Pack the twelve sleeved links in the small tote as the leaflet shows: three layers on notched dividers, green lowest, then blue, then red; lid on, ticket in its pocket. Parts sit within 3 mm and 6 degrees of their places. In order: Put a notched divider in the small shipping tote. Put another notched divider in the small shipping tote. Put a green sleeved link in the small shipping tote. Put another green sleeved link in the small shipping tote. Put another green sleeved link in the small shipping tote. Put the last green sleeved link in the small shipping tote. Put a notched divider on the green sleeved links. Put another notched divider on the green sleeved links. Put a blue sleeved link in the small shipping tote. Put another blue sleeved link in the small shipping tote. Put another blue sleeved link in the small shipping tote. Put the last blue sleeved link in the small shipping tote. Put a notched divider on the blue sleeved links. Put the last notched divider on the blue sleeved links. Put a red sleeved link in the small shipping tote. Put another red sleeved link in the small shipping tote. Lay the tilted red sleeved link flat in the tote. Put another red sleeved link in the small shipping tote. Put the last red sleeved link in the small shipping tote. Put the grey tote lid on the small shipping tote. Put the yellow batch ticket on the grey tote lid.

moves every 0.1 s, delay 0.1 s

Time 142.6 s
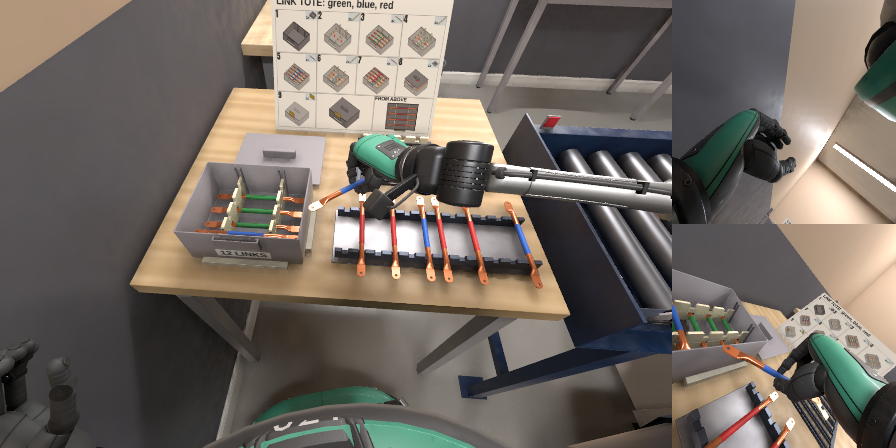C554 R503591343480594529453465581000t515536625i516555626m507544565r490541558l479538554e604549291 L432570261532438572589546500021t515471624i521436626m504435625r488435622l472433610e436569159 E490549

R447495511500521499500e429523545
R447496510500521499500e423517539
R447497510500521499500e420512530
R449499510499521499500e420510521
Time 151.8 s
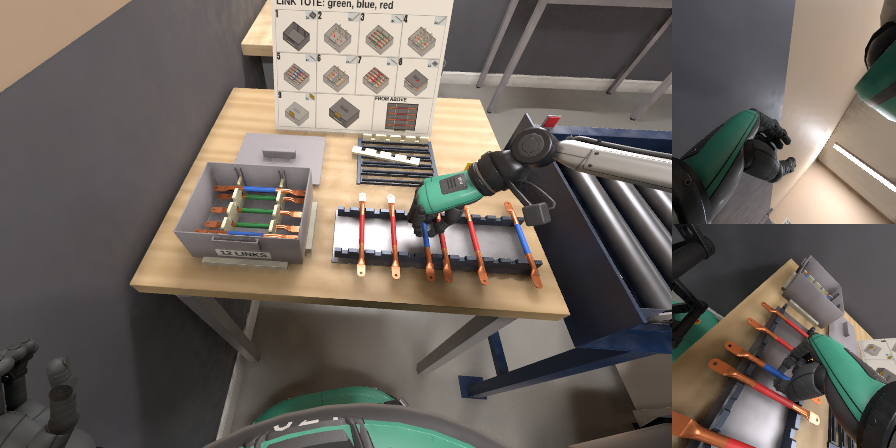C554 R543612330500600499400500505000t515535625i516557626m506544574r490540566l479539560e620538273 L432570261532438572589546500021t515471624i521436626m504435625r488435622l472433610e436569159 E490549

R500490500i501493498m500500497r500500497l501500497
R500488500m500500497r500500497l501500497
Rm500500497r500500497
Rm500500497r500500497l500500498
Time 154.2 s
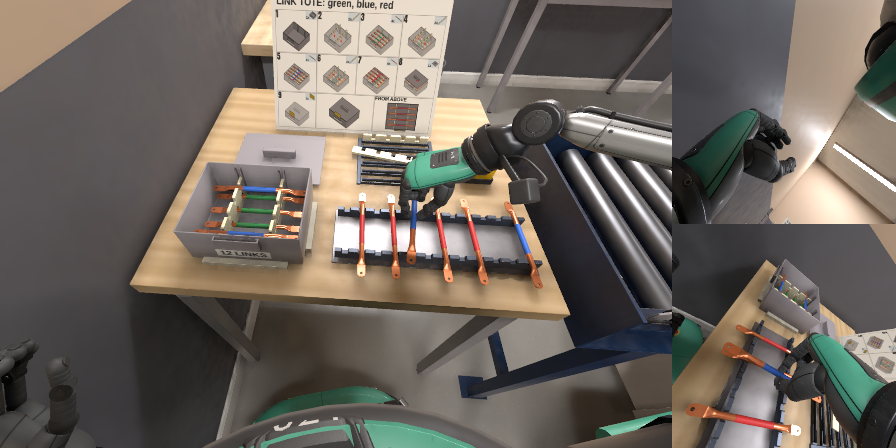C554 R531597331499600501404499527000t515537624i516557625m507544566r490540558l479538554e619535275 L432570261532438572589546500021t515471624i521436626m504435625r488435622l472433610e436570159 E490549

R462489501501521501500
R462490502501521501500
R462491502501521501500
R462492502502521501500
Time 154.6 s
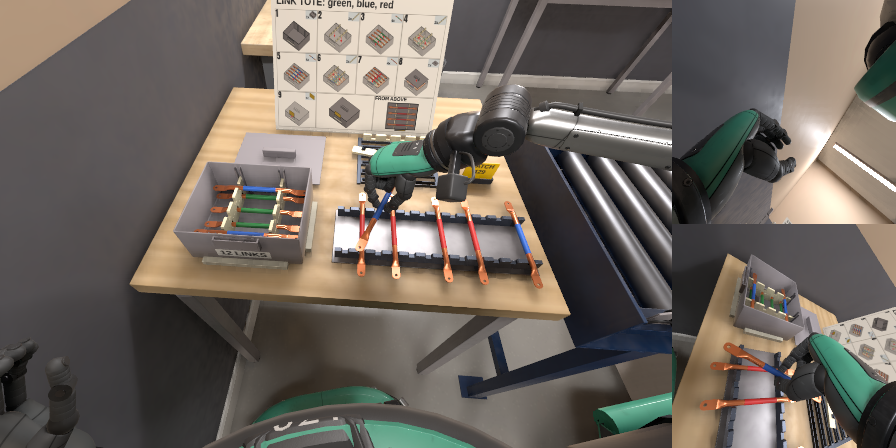C554 R515594329499600502416498554000t515537624i516557625m507544566r490540558l479538554e612539281 L430572260533438571589546499021t515471624i521436626m504435625r488435622l472433610e433571158 E490549

R462493502502521501500
R462494502502521502500
R462494502502521502500
R462495502502521501500e459509532
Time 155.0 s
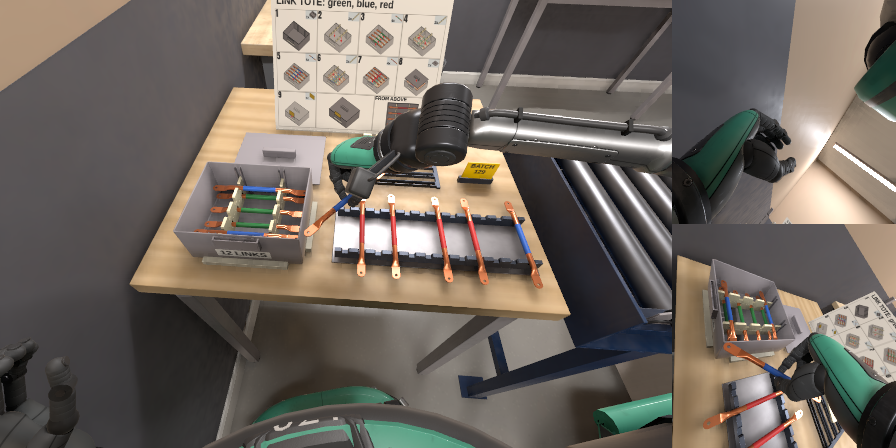C554 R500591330498600504435495576000t515537624i516557625m507544566r490540558l479538554e599543294 L430572260533438571589546499021t515471624i521436626m504435625r488435622l472433610e433571158 E490549

R462496502501521501500e452507531
R462496501501521501500e448506528
R462497501501521501500e445508524
R462498501502521500500e443506521
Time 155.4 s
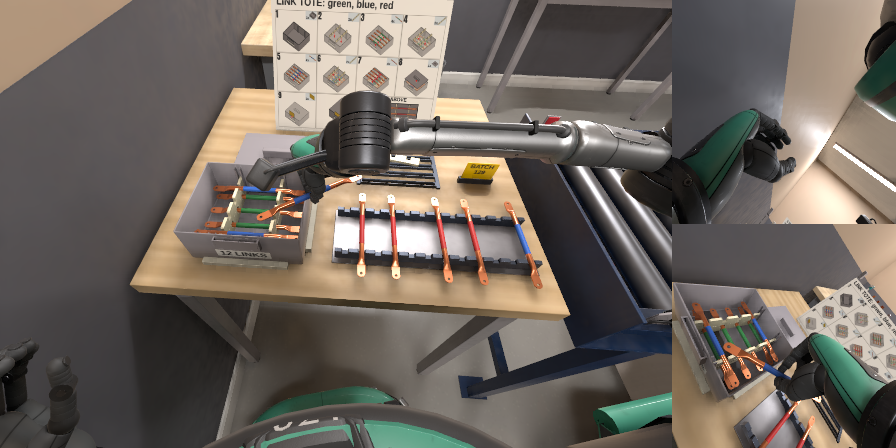C554 R487588332498600506455494589000t515537624i516557625m507544566r490540558l479538554e586544306 L432570261532438572589546500021t515471624i521436626m504435625r488435622l472433610e436570159 E490549

R461499501501521500500e441505516
R462500501501520501500e441506510
R463502501502519501500e444505505
R467506501502518500500e448505501
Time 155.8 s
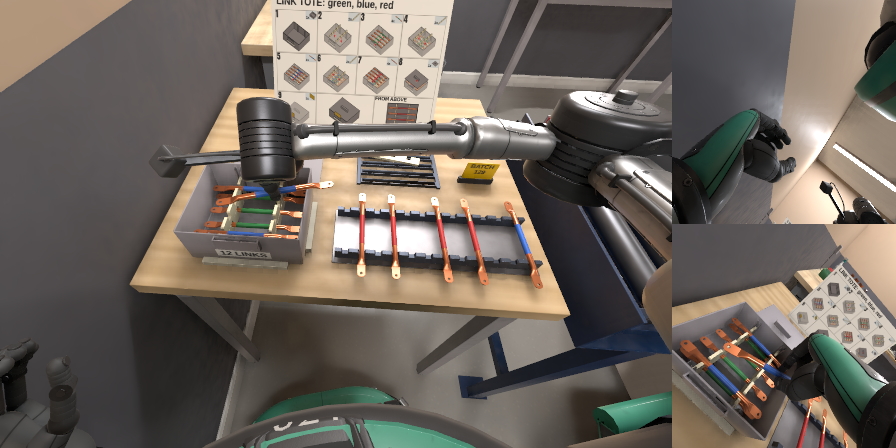C554 R470588333499600508486492599000t515537624i516557625m507544566r490540558l479538554e557547312 L432570261532438572589546500021t515471624i521436626m504435625r488435622l472433610e436569159 E490549

R472508501501515500500e456505498
R478512501501512501500e467506496
R487512501501507501500
R494510500501504500500
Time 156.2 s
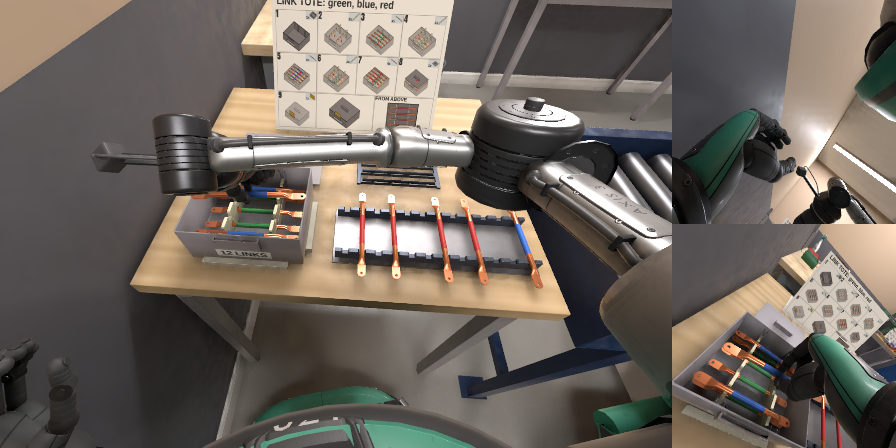C554 R460592333500600509506491599000t515537624i516557625m507544566r490540558l479538554e543549311 L432570261532438572589546500021t515471624i521436626m504435625r488435622l472433610e436569159 E490549

R499506500
hold
hold
hold
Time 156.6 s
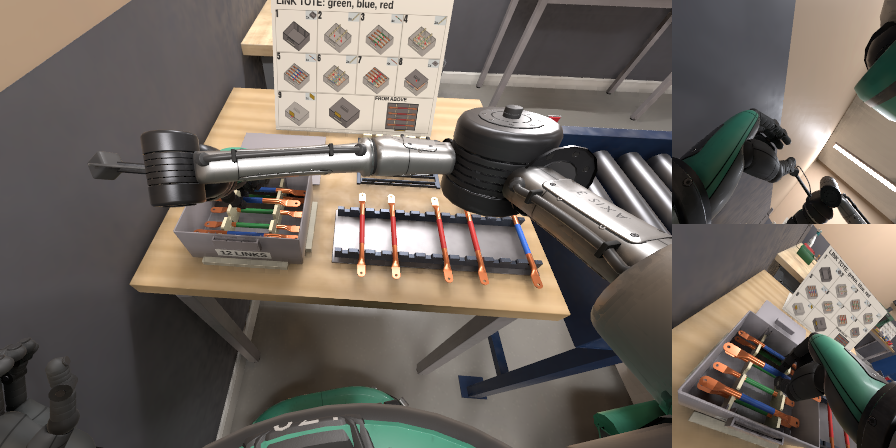C554 R459594333501600510508490599000t515537624i516557625m507544566r490540558l479538554e542549310 L432570261532438572589546500021t515471624i521436626m504435625r488435622l472433610e436569159 E490549

R500504500500500501500
R501509500
R501517500
R501521501
R500521500499500500500
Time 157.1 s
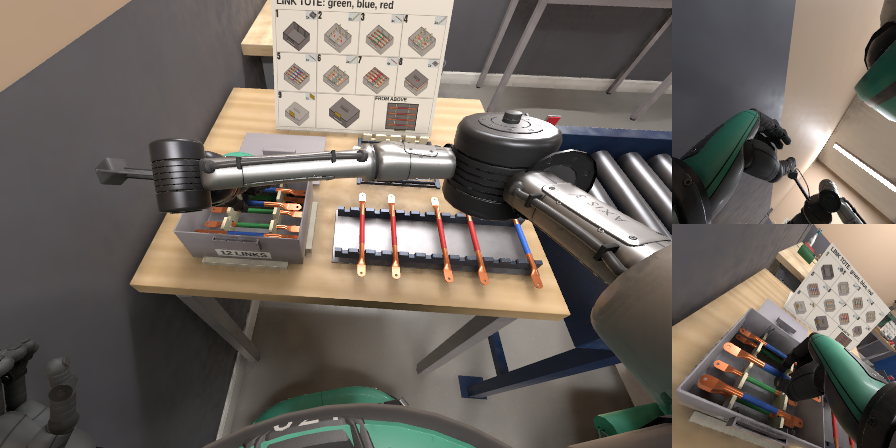C554 R459597333500600510508490599000t515537624i516557625m507544566r490540558l479538554e542551310 L432570261532438572589546500021t515471624i521436626m504435625r488435622l472433610e436569159 E490549

R500517500
R499513500
R500511500
R500508500
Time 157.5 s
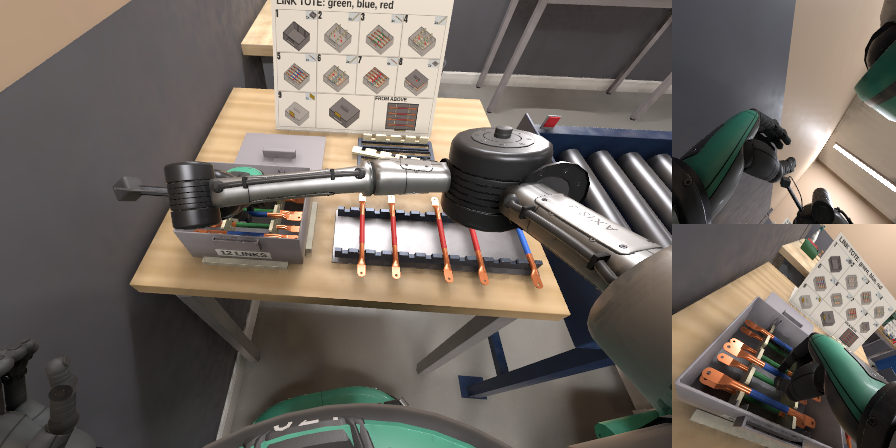C554 R459605333500600509508491599000t515537624i516557625m507544566r490540558l479538554e542555309 L432570261532438572589546500021t515471624i521436626m504435625r488435622l472433610e436569159 E490549

R500506500
hold
hold
hold
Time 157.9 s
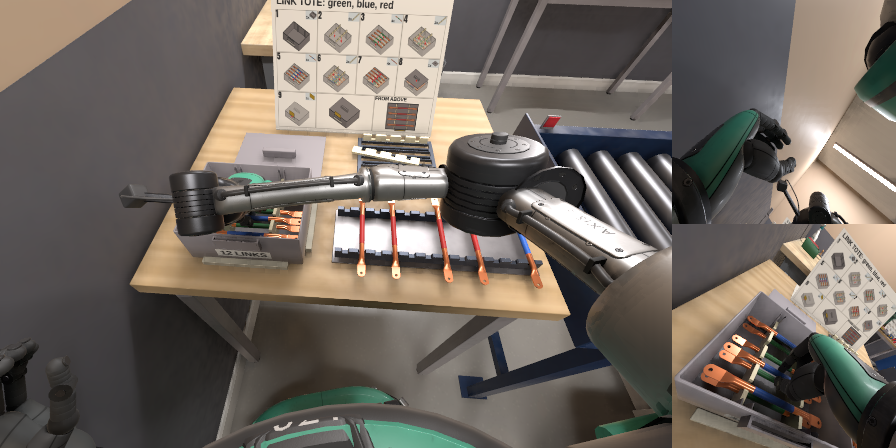C554 R459608333500600509508491599000t515537624i516557625m507544566r490540558l479538554e542556308 L432570261532438572589546500021t515471624i521436626m504435625r488435622l472433610e436569159 E490549

Rt501504499i501496499
Rt500499500i500499500
Ri500501500
Rt500498500i500502500
Rt500498500i500503500
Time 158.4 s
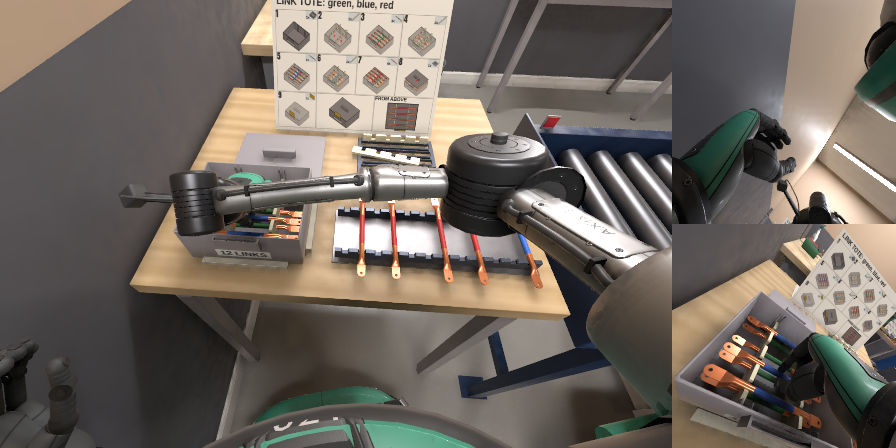C554 R459608333500600509508491599001t515535624i516558626m507544566r490540558l479538554e542556308 L432570261532438572589546500021t515471624i521436626m504435625r488435622l472433610e436569159 E490549

hold
Rm500500501r500500501l500500501
Rt500499500i499501500m500501503r500500503l500500502
R500497499m500501504r500500504
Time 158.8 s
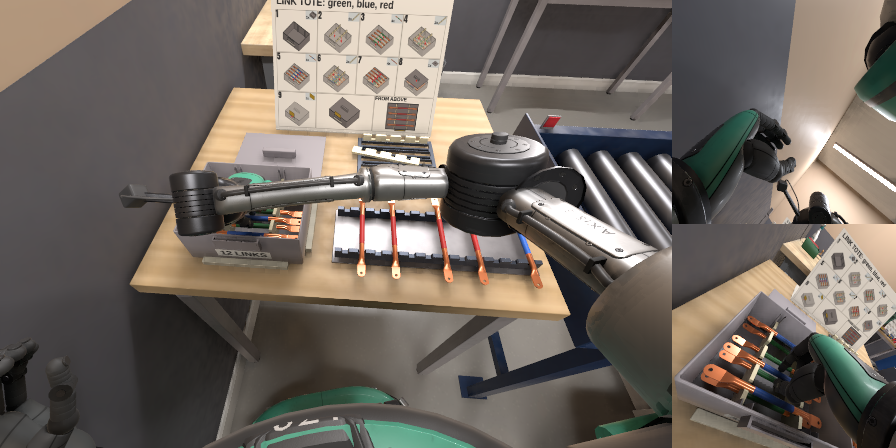C554 R459608333500600509508491599004t515534624i516561626m507544566r490540559l479538555e542556308 L432570261532438572589546500021t515471624i521436626m504435625r488435622l472433610e436569159 E490549

R500493499m500501504r500499503l500500502
R503484499r500500502l500500502e504491504
R508474499500498500500m500500502r500500502e510486506
R519468498500494500500m500500502r500500502
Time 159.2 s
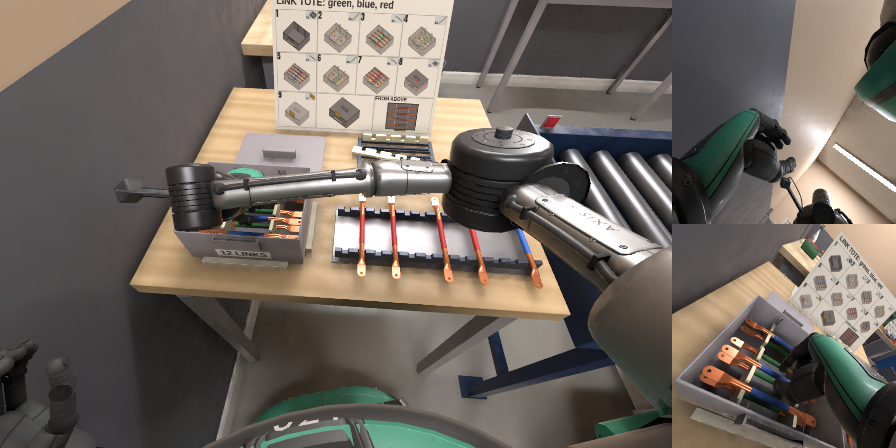C554 R460602333500600509507491599005t515533624i515561626m507545570r490540563l479538558e544553310 L432570261532438572589546500021t515471624i521436626m504435625r488435622l472433610e436569159 E490549

R533468497499488500500r500500502l500501501
R546474496499484499500r500500502
R554482497499481499500m500499501l500501501e571486496
R557490497499480499500e576486487
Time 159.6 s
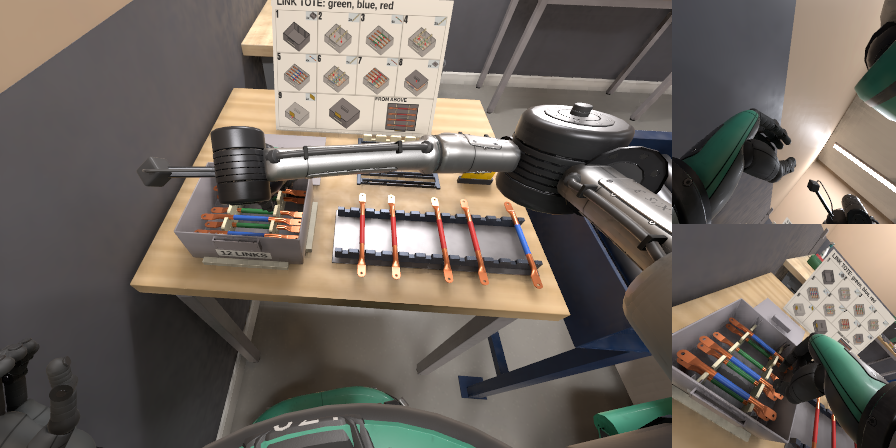C554 R473592332499600509490491599005t515533624i515561626m507545572r490540565l478539558e559549311 L432570261532438572589546500021t515471624i521436626m504435625r488435622l472433610e436570160 E490549

R558495497498480499500e578487478
R558499496498480499500m499499501l501500501e575487468
R557501497498480499500
R557502497499480499500m500500501
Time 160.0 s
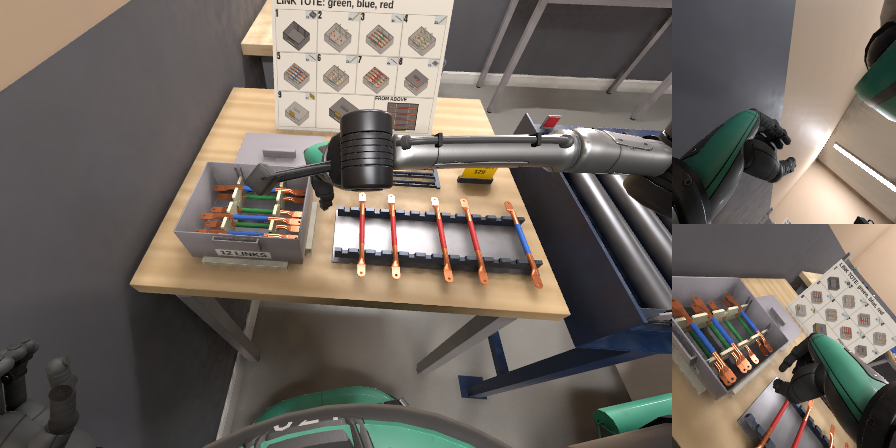C554 R498592329498600507461493592004t515533624i515561626m506544573r490540566l479539560e595544297 L430572260533438571589546499021t515471624i521436626m504435625r488435622l472433610e433571158 E490549

R557504498499480499500m500500501
R558505497499480499500
R558506497498480499500
R557507497498480499500
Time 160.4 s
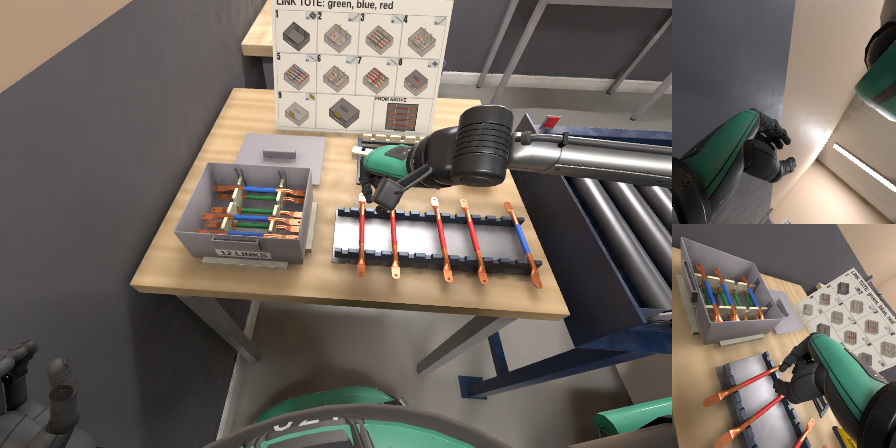C554 R522592330498600505436495577004t515533624i515561626m506544574r490540566l479539560e618536277 L432570261532438572589546500021t515471624i521436626m504435625r488435622l472433610e436570159 E490549

R557507498498480499500
R557507498498480499500
R557508498499480499500
R557508498499479499500
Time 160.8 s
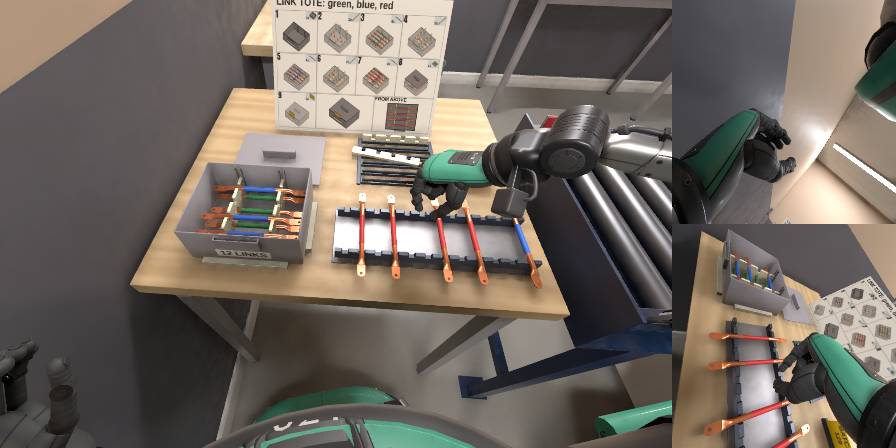C554 R542595329498600503420497559004t515533624i515561626m506544574r490540566l479539560e625531262 L432570261532438572589546500021t515471624i521436626m504435625r488435622l472433610e436570160 E490549

R557508498499479499500
R557508498498479499500
R556510497498480498500e502502492
R554511497498480498500
